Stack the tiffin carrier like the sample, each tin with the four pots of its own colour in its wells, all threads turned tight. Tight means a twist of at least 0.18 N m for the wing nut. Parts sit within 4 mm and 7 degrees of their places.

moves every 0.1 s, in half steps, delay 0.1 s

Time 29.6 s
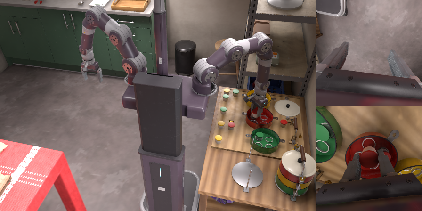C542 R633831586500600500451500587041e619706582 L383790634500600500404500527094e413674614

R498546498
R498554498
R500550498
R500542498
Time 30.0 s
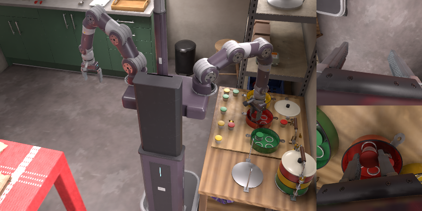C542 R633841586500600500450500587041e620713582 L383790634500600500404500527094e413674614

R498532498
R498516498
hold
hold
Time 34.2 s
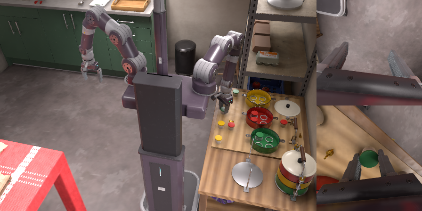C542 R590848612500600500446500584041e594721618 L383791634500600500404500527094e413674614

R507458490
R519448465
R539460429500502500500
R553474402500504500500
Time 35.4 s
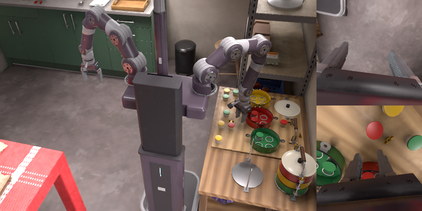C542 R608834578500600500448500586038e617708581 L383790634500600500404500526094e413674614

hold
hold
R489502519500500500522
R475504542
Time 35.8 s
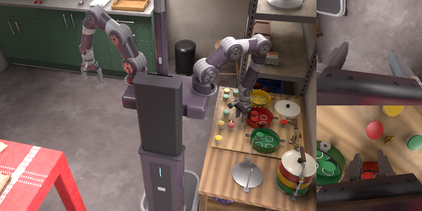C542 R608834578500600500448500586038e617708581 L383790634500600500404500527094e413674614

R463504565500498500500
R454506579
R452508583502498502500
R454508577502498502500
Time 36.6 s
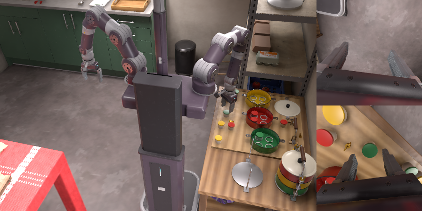C542 R593837606501600500446501584060e598710612 L383791634500600500404500527094e414674614

hold
hold
hold
hold
R500520498
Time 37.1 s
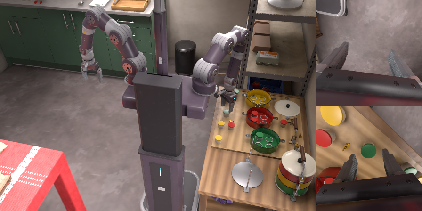C542 R593837606500600500446500584060e598710611 L383790634500600500404500527094e413674614

R502542498
R504550498
R504542498
R500524496
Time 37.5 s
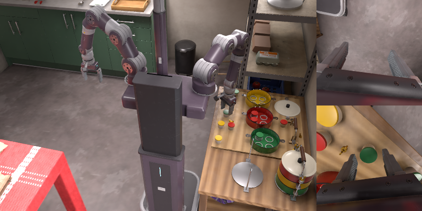C542 R593846606500600500446500584060e600720612 L383790634500600500404500527094e413674614

hold
R500498498
hold
R500498498500500500478
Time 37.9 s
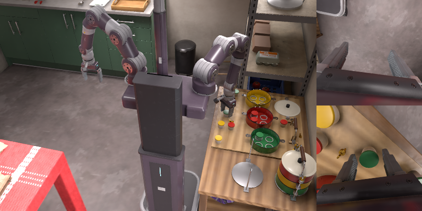C542 R593848605500600500446500584060e600721612 L383790634500600500404500527094e413674614

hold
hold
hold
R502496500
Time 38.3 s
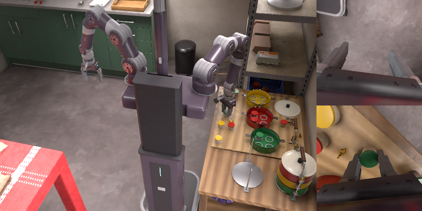C542 R593848605500600500446500584041e600721612 L383790634500600500404500527094e413674614

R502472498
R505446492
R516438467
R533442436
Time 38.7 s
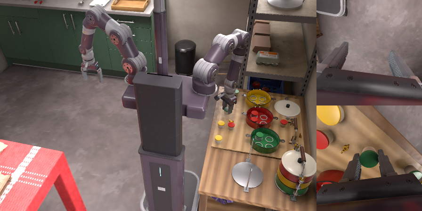C542 R595838603500600500446500584041e601712609 L383791634500600500404500527094e413674614

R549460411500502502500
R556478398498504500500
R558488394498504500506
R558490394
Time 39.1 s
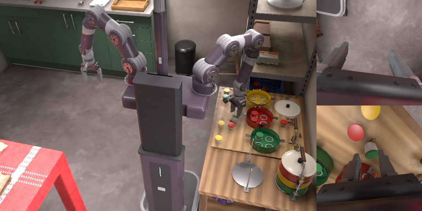C542 R604833586500600501448499585038e611706592 L383790634500600500404500527094e413674614

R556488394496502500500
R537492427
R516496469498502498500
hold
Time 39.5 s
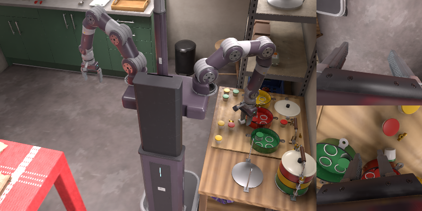C542 R613831568500600501449499586038e619704568 L383790633500600500404500526094e413674614

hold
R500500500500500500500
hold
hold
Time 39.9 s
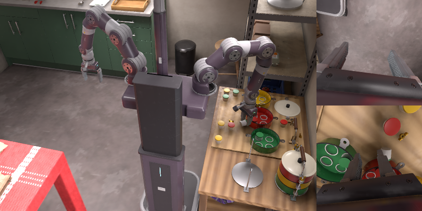C542 R613831568500600501449499586038e618704568 L383790634500600500404500527094e413674614

hold
R500498500
R502500504500502498514
R507512521507508486500
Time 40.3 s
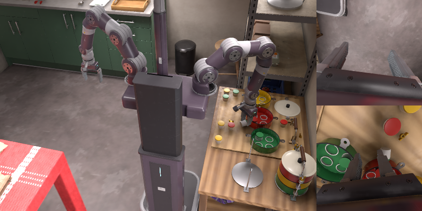C542 R614831568500600501449499586038e618704568 L383790634500600500404500527094e413674614

R511524539512516473500
R514532553517520465500
R518536561519522459500
R516532555517522463500
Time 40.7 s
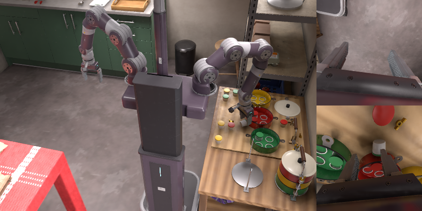C542 R617838578525596509462501593052e617714577 L383790634500600500404499527094e414674614

R511522541514518471500
R506512523509510483500
hold
hold
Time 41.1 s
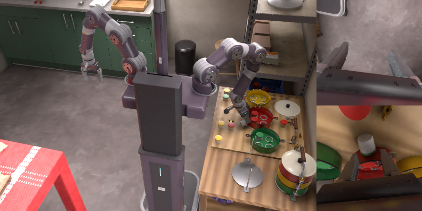C542 R619841584539591512470500596052e615722584 L383790634500600500404500527094e414674614

R500498498
hold
hold
R496520496500502500500
R495540492500504500500
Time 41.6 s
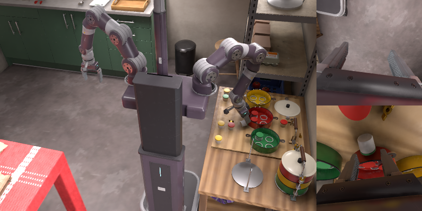C542 R619841584539591512470500596052e615724584 L383790634500600500404500527094e413674614

R496544494
R498538498
R498522500
hold
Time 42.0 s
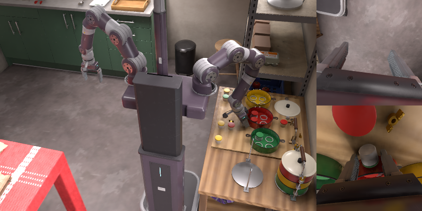C542 R618850583539591511472500596052e615731584 L383790634500600500404500527094e413674614

R500498498
hold
R500498500500500500485
R500500500
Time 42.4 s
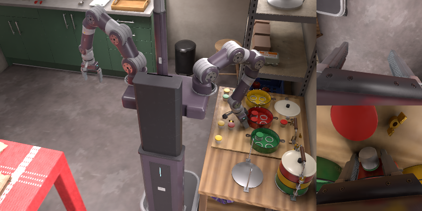C542 R618850583539591511472500596052e615732584 L383790634500600500404500527094e413674614

hold
hold
hold
hold
R500488498
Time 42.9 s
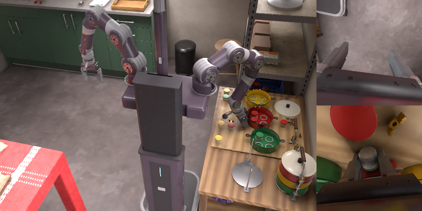C542 R618850583539591511472500596041e615732584 L383790634500600500404500527094e413674614

R500474498
R500460500
R500450500
R502440500
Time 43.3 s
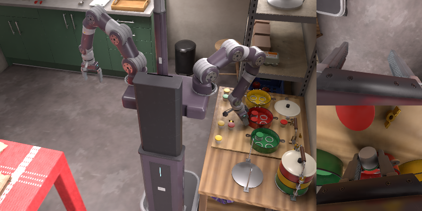C542 R618844583539591511472500596041e615727584 L383790634500600500404499527094e413674614

R502430500
R500412500
R498400502500504500500
R495418512500518498500
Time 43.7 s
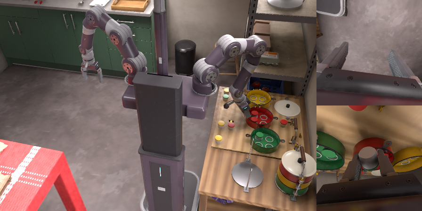C542 R618827583539591511472500596041e613710584 L383790634499600500404499527094e413674614

R490444523500532498500
R488478533500542498500
R487504537500546498500
R485520537500548498500
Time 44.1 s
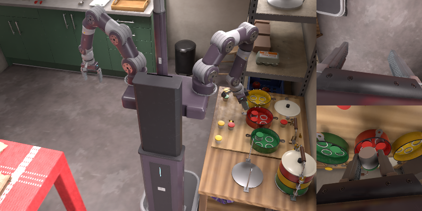C542 R615818589542591499502501600041e601698598 L383791634500600500404500527094e414674614

R483526537500548498500
R483528535500548496500
R481528535500548496500
R481532535500548498500
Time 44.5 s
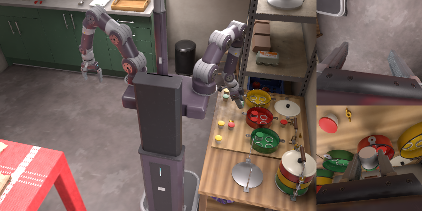C542 R612823596542589484534501594041e594702610 L383790634500600500404499527094e414674614

R481538535500546498500
R482550531500542498500
R484562525500536498500
R491562515502524500500
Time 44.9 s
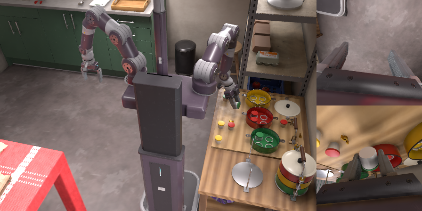C542 R608835605536588469565500576041e587715623 L383791634500600500404500527094e414674614

R496556506502514500500
R500548502
R500542500
R500524498
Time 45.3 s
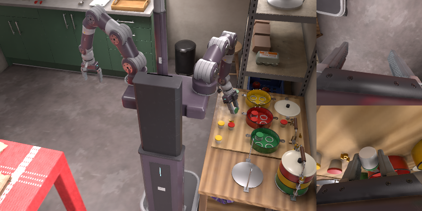C542 R607846606534588467570500572041e588724625 L383790634500600500404500527094e413674614

hold
hold
hold
hold
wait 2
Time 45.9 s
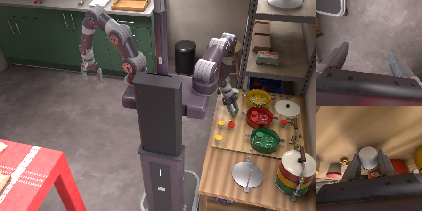C542 R607848606534588468569500572041e588727625 L383791634500600500404500527094e413674614

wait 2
R500502496
R500506496
R502508498
R502510498
R500510498
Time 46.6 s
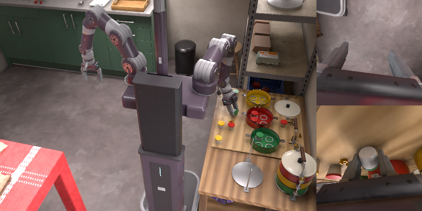C542 R608849606534588468569500572041e588729625 L383791634500600500404500527094e413674614

R500510498
R500510498
R500498498
R500498498
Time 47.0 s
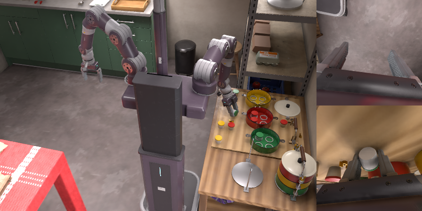C542 R608851606535588467569500572041e587731625 L383791634500600500404500527094e413674614

hold
hold
hold
hold
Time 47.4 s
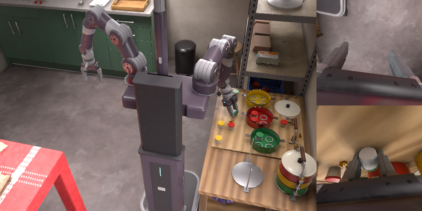C542 R608851606534588468569500572041e588730625 L383790634500600500404500527094e414674614

R500498498500500500511
hold
hold
hold
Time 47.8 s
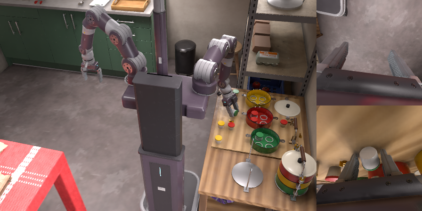C542 R607850606534588467569500572052e588730625 L383791634500600500404500527094e413674614

hold
R498494500
R496486504
R491478507
R489474507
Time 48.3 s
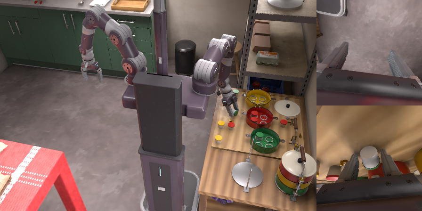C542 R607848606534588468569500572052e586727626 L383790634500600500404500527094e413674614

R489472507
R491468507
R496460504504500504500
R500452498507500509506
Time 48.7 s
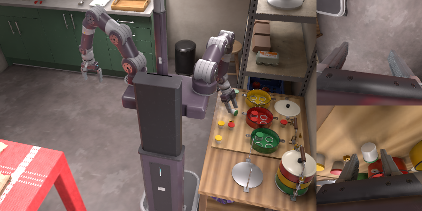C542 R605843608534588468569500572052e584723627 L383791634500600500404500527094e413674614

R504466494520500522500
R507488492533500537500
R507500490541500545500
R507504490543500547500
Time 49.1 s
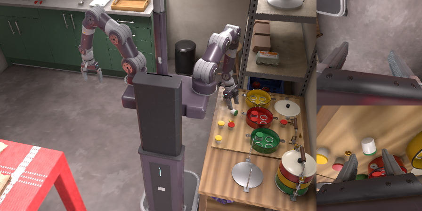C542 R605836608515598486569499572058e596710611 L383791634500600500404500527094e413674614

R505502488541500545500
R505500488541500545500e530526386 Le498500500
R505498492543500545500
R506500494543500545500
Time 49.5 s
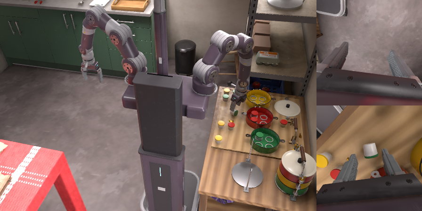C542 R606837607486598513569500572058e601713591 L383790634500600500404500527094e413674614

R508512495535500537500
R506524494526500528500
R502518496515500517500
hold
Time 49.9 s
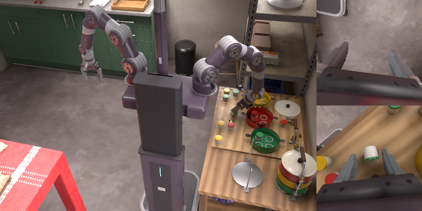C542 R607840606461584538569500572058e611725578 L383790634500600500404500527094e413674614

R498500500
hold
hold
hold
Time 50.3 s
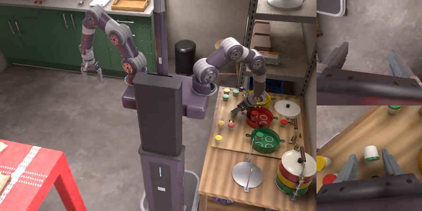C542 R607840606459582540570500572058e611727577 L383790634500600500404500527094e413674614

R502518502502498500500
R504538504
R504544502
R502538500
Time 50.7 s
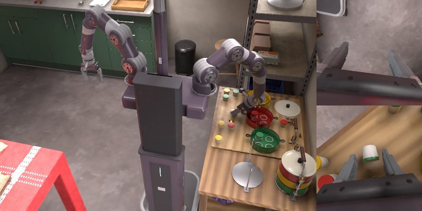C542 R607845607458582540569500573058e612731577 L383790634500600500404500527094e413674614

R500522500
hold
hold
R500498498
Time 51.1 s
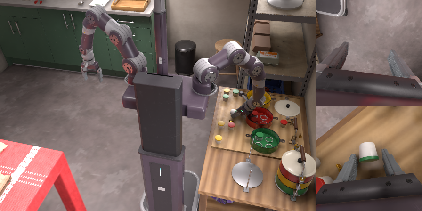C542 R607850607458582540569500572058e612737578 L383790634500600500404500527094e413674614

R500498498500500500479
hold
hold
R500500500
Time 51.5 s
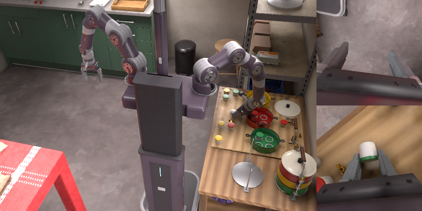C542 R607850607458582540569500572041e612737578 L383790634500600500404500527094e413674614

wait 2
R500488500
R500474500
R500460498
R498454498496500498500
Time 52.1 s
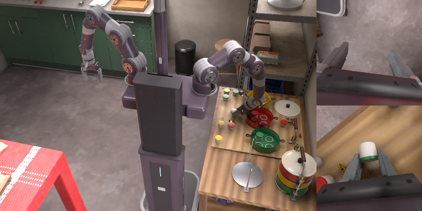C542 R608847607459582540569500572041e612734578 L383790634500600500404499527094e413674614

R498468500485500485500
R500486500474500472500
R500494502468500466500
R500496502465500463500
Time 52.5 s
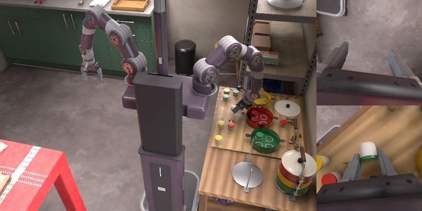C542 R608841607471592528569500572041e606720585 L383790634499600500404499526094e413674614

R500496500465500461500
R500494498467500463500
R502492500467502463500
R502492502467502463500
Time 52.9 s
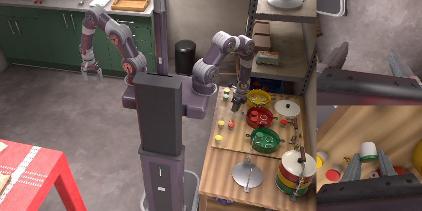C542 R607840607495600505569500572041e601714596 L383790634500600500404499527094e413674614

R500492500465500461500
R498492498465500461500
R498496496465502463500
R496504494466502465500
